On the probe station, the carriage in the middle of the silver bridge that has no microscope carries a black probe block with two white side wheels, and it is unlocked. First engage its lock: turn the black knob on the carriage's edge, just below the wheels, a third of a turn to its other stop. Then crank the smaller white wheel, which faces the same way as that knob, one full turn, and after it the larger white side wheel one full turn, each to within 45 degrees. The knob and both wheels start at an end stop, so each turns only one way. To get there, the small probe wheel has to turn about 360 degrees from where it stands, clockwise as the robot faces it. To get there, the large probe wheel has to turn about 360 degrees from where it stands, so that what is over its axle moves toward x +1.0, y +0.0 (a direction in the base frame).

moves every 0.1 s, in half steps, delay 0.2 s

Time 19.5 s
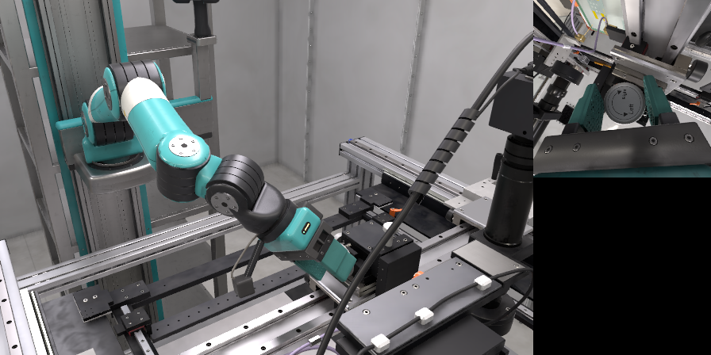C527 R523611391571571496453550573052e442563448

hold
R502498499
hold
R500500500498498496500
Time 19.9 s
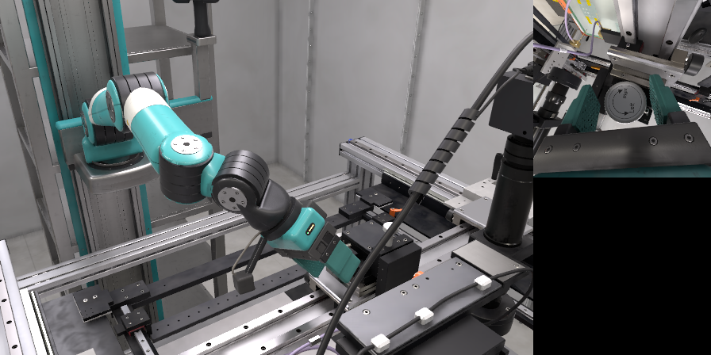C527 R523611391569573498452547574069e443565448

R499498498488498488500
R497498495473498477500
R497496493453494463500
R495496489436492451497
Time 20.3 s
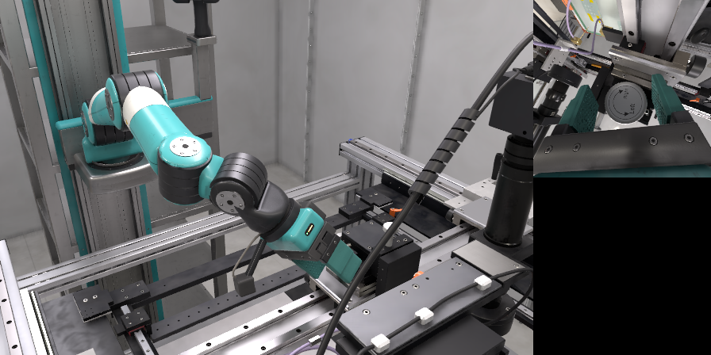C527 R523610390573568494455555571069e441559450

R497492493426490445500
R503490496425490445496
R506492499429490450500
R508492503436490455497
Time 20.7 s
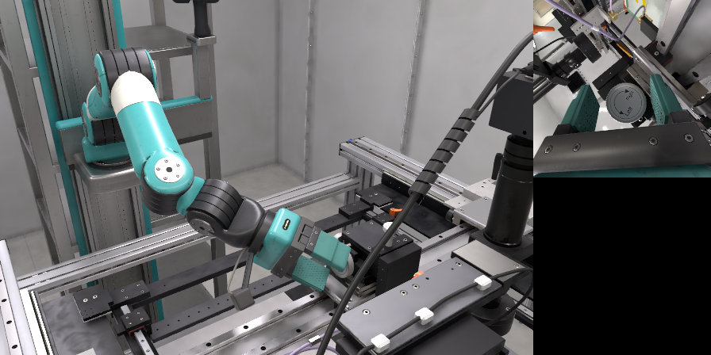C527 R523609389593530477479592532062e437558449

R508494503454492469500
R506496504469494477500
R504496505482496486500
R502500504493498495489
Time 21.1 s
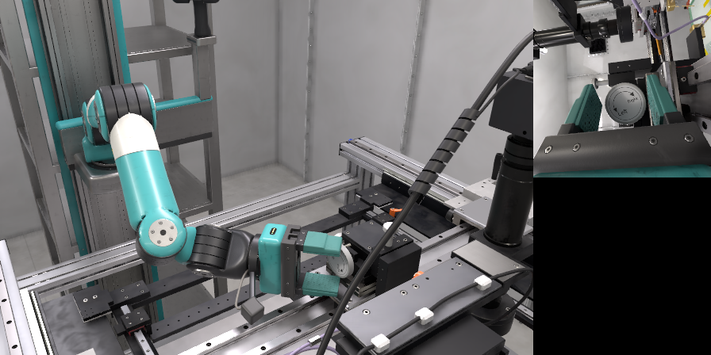C527 R524608389597493478505599490059e438572442

hold
R501498502
hold
R501498502503500501494
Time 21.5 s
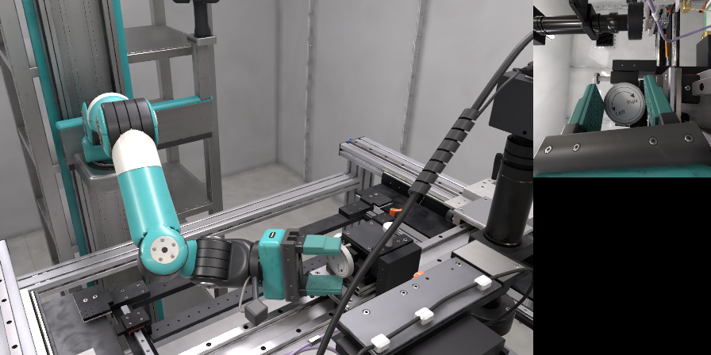C527 R525608389597488479509598485052e438574442

R501500502511500504500
R501500502521502512500
R500502500536506523500
R499504503549508532500
R499506503557510539500
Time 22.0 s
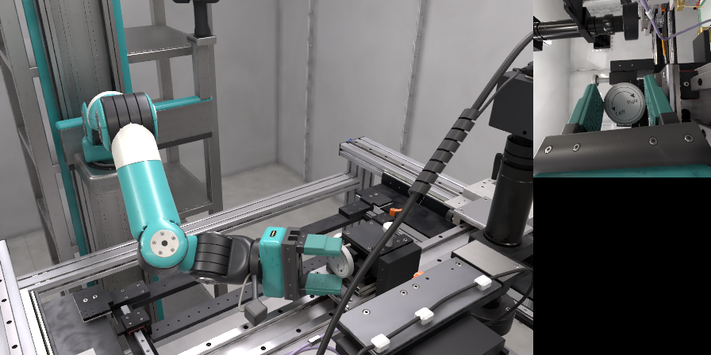C527 R525608389597497477502600497052e438567445

R497506504561510544500
R498504505565510546500
R498504505563508547500
R498502505554506543500
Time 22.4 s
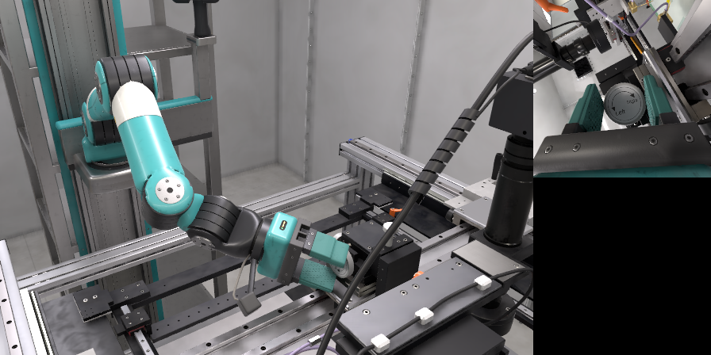C527 R524610390590537478474588540052e439554451

R498500505544506536500
R499498503532504525500
R501498502520502515500
R501496502510500506500
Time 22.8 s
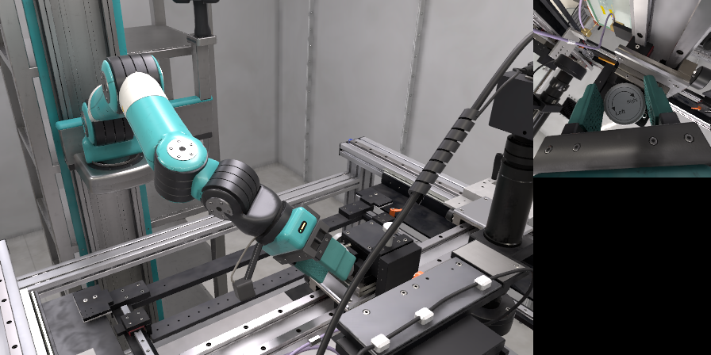C527 R523611391573568494455555571052e442561449

R503496501504500503517
hold
hold
hold
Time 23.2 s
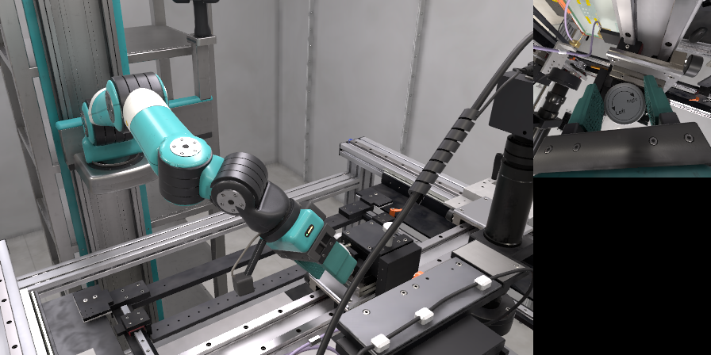C527 R523611391569572498453547575064e442565447

R500502500497498499500
R498500496486498489500
R497498493473496476500
R494496492453494463500
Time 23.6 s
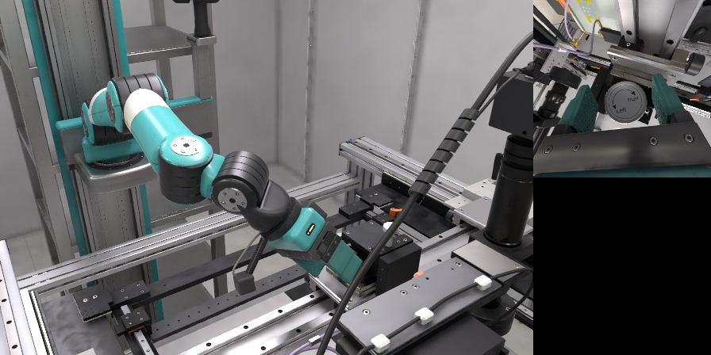C527 R523611391570571498453549573069e442562449

R495496489436494451496
R499490494426492445500
R503492496424490444494
R506492499430490452500
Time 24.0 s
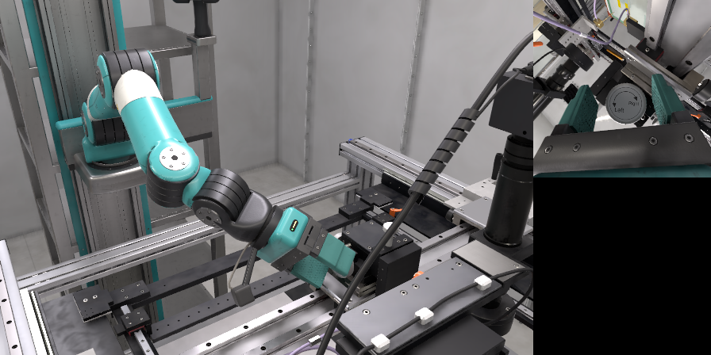C527 R523610389589541479471585545065e438555450

R507492501438490459497
R507494505453492467500
R504496505469494477500
R504496505483496488500
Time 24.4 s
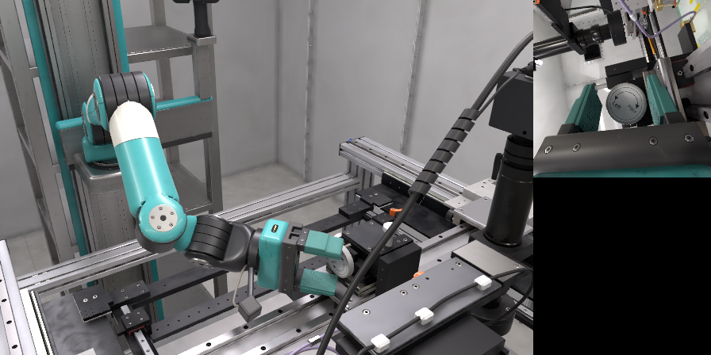C527 R524608389597498476501600496059e438569443

R503500501493498495488
hold
hold
hold
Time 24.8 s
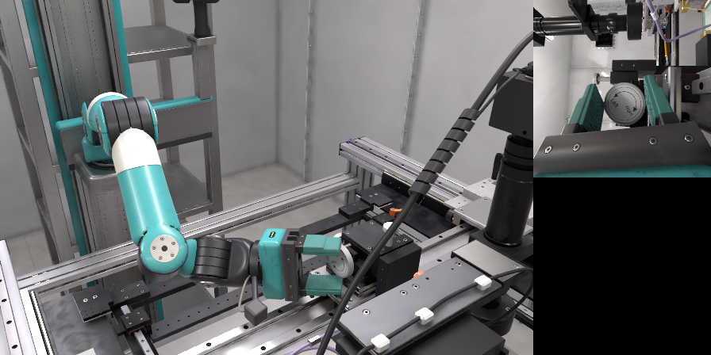C527 R524608389597488479509598485052e438574442

R501498502500498500494
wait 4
R502498504
hold
hold
R502500504509502505500
R502502504521504512500
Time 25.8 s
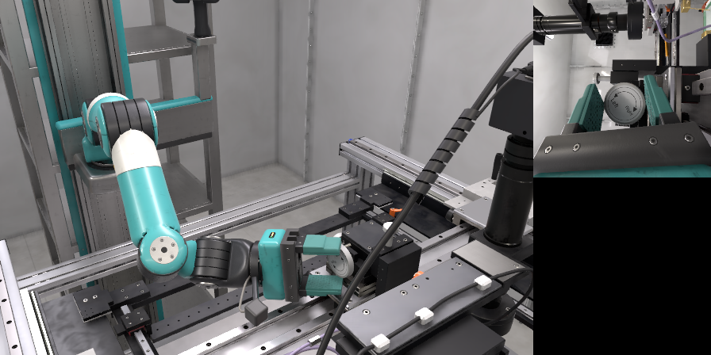C527 R524608389597488479509598485053e438574442

R502504504537506522500
R502504504552506533500
R502506504560508542500
R501506506564510545500
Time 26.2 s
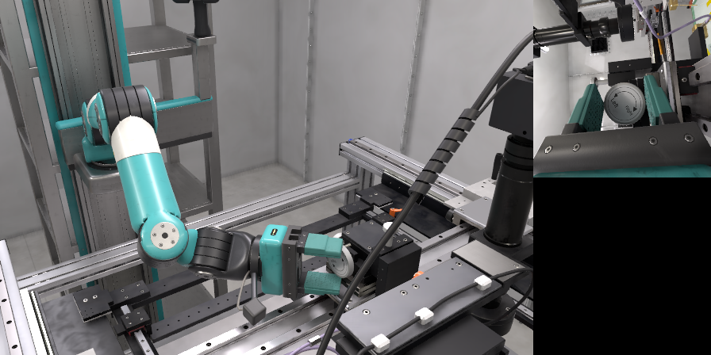C527 R524609389597505475497600506053e438563446

R499506507565510546500
R499504507562510545500
R499502507555508544500
R499500507547506537500
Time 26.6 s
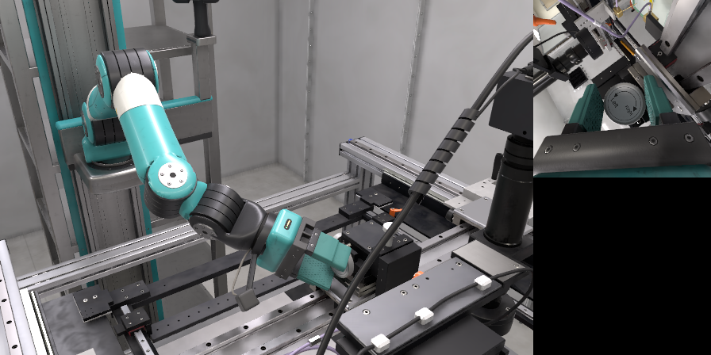C527 R524610390586547481468580551053e439555452

R501500506533504526500
R502498504521502516500
R502498504511500508505
R504498503504500505516
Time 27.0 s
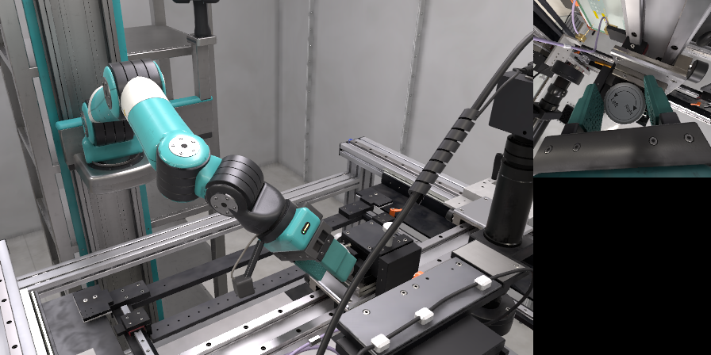C527 R523611391571571496454551573052e442563448

hold
hold
hold
R500500500499500498500
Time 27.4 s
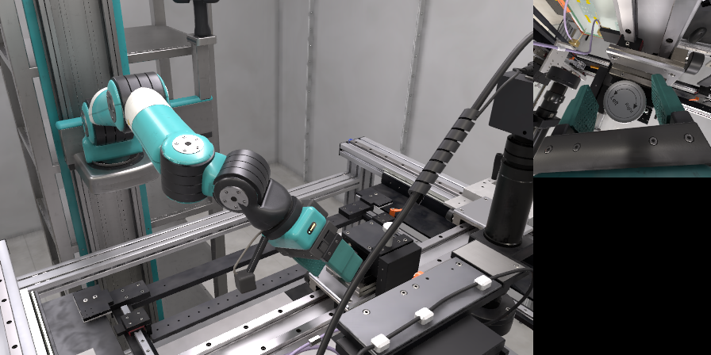C527 R524611391569573498452547574069e443565448

R498498496488498488500
R497496493473496477500
R497496493453494463500
R496496491436492451497
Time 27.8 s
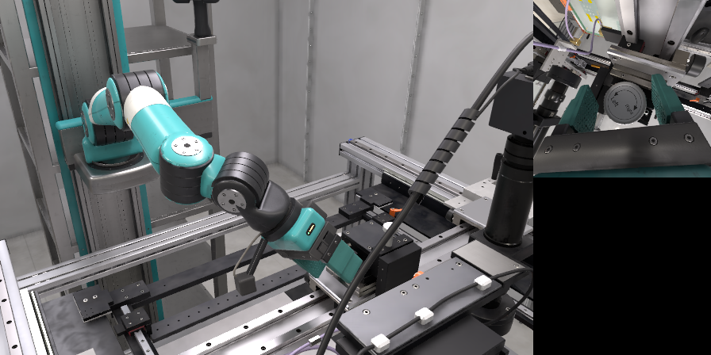C527 R523610391573568495454555570069e441559450

R497492493426492445500
R502492495425490445496
R506492499429490450500
R507492501439490456500
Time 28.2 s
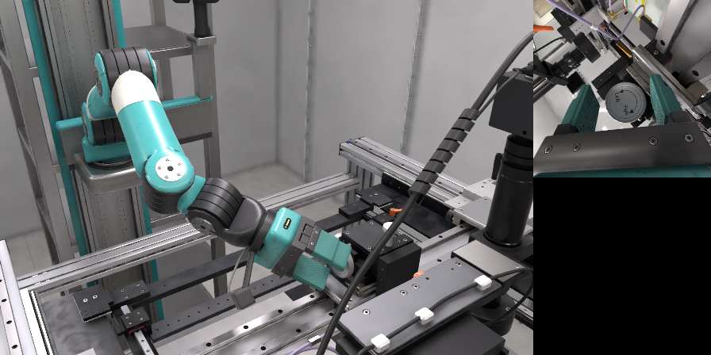C527 R523609389593529476479593531061e438558449

R509494505453492467500
R506496504467494478500
R504496505483496488500
R501500502493498495486
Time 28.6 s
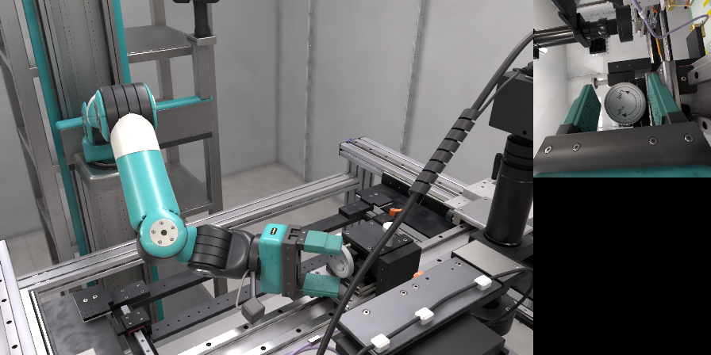C527 R524608389597493477505599490062e438572443

R501498502
hold
hold
R501498502502500499493
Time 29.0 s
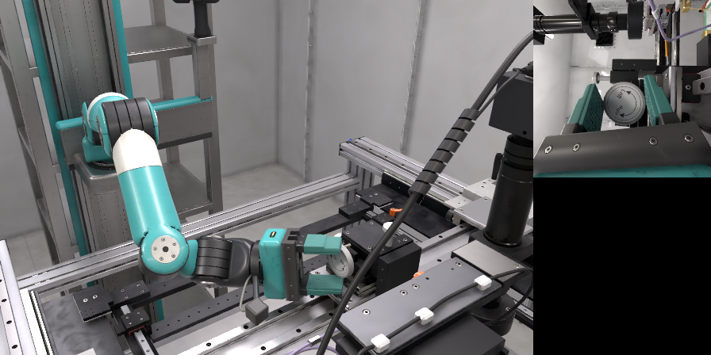C527 R525608390597488479509598485053e438574442

R501500502511500504504
R500500500521502512500
R500502500537506522500
R500504500549508532500
R499506503559510540500
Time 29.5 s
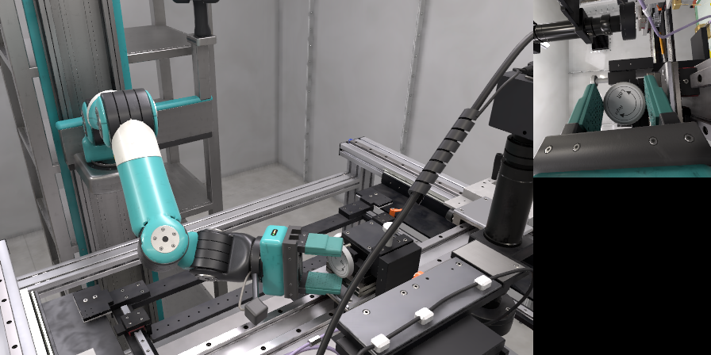C527 R525608390597501476500600501053e438567445

R499506503562510545500
R497506504564510549500
R498504505563510547500
R498502505554508543500
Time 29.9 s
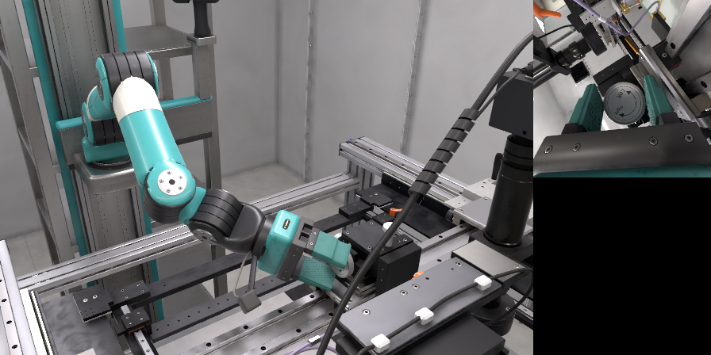C527 R524610390588543480470584546053e439555452

R498502505546506535500
R500500504532504525500
R499498503519502515500
R501498502511500508500
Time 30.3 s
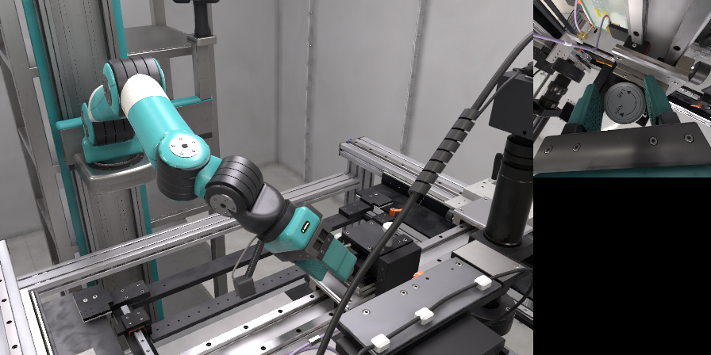C527 R523611391572570495454552572053e442561449

R501498502505498502516
hold
R500500500500500500500
R500502500
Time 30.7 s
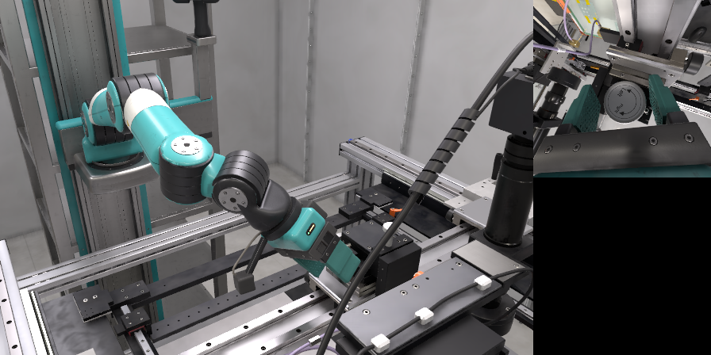C527 R523610391569572499452547575069e443565447

R501500502496498497500
R501500497488498488500
R497498493473498477500
R496496491453494463500
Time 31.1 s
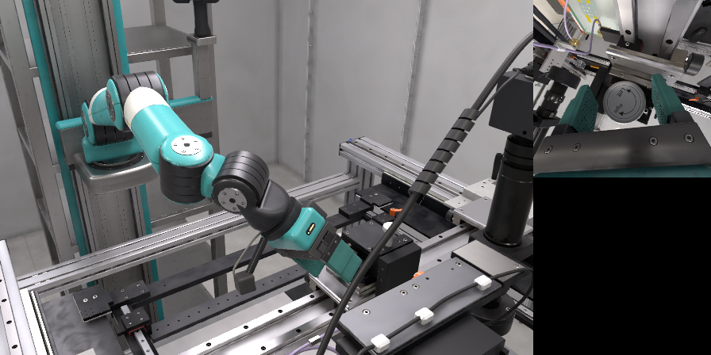C527 R524611391571570496454551572069e442562449

R496494491436492451497
R498494492427490446500
R503490496424490444496
R506492499429490450500
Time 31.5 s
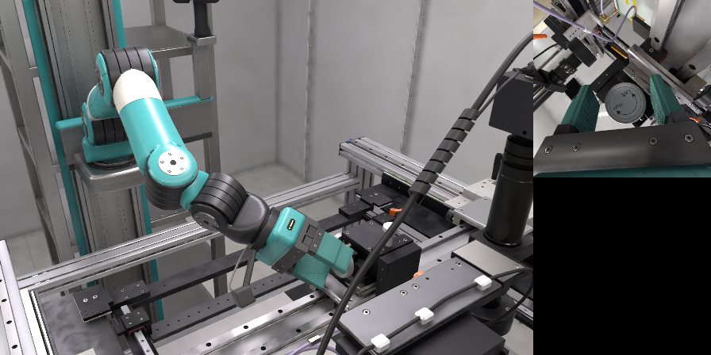C527 R523610389591536478474589538066e438555450

R508492503437490457497
R508494503453492467500
R506496504469494477500
R504496505483496488500
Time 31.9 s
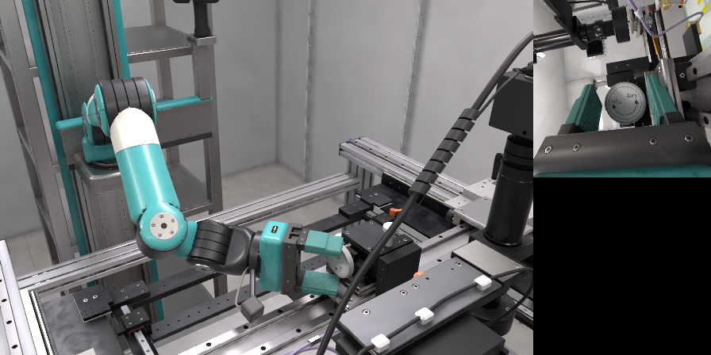C527 R524608389597495477503600493059e438570443

R501500502493498495489
R501498502
hold
hold
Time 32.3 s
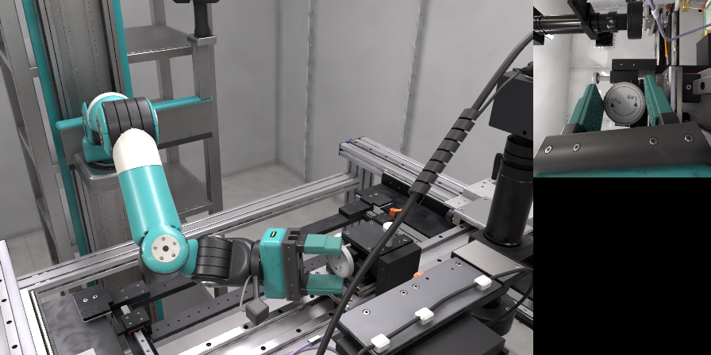C527 R525608390597488479509598485053e438574442

R501498502499500498494
hold
hold
R500500500512500505500
R500502500524502513500
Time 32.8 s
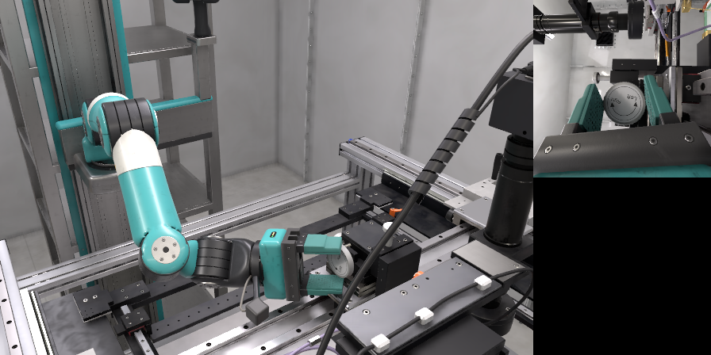C527 R525608390597488479509598484053e439574442

R500504500537506522500
R498504501549508532500
R499506503557510539500
R497506504561510544500
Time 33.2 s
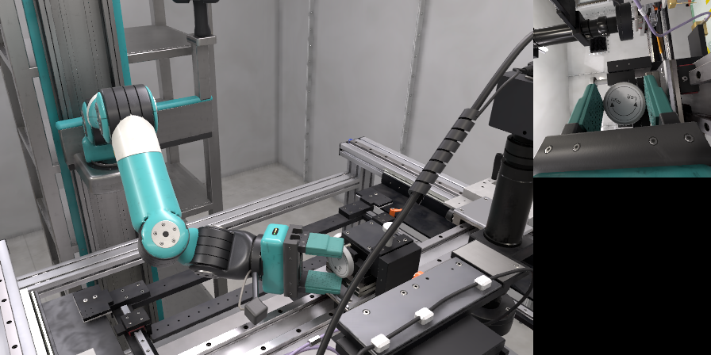C527 R525609390597506476496600506053e438562447

R497506504563510547500
R496504506563510547500
R498502505556508542500
R498502505546504535500
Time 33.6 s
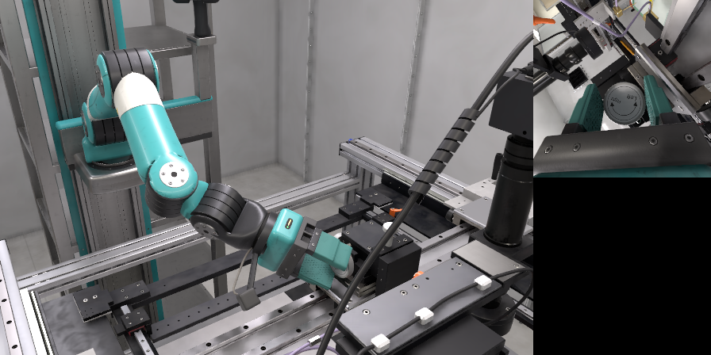C527 R524610390586548481467579551053e440554452

R500500504532502525500
R499498503519502517500
R501498502511500508500
hold
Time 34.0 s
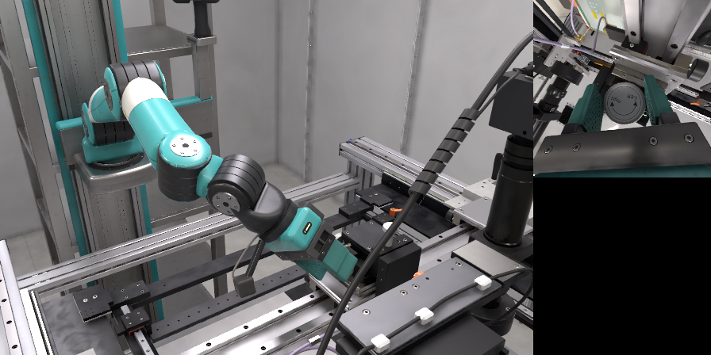C527 R523611391570571497453550573053e442563448

hold
hold
R500500500500500500500
hold
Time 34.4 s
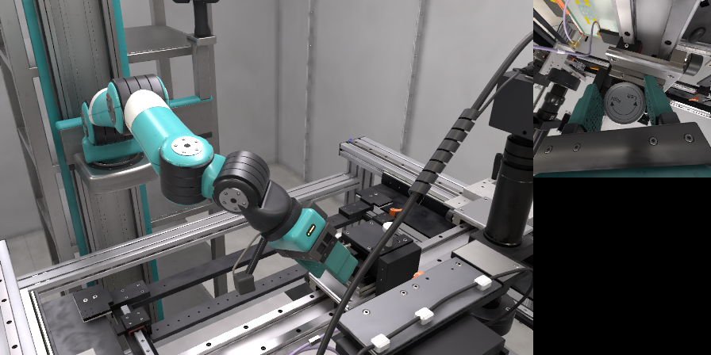C527 R523611391568573499452546575053e443565447

hold
hold
R500500500500500500516
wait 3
R496496502
R486484503497498499500
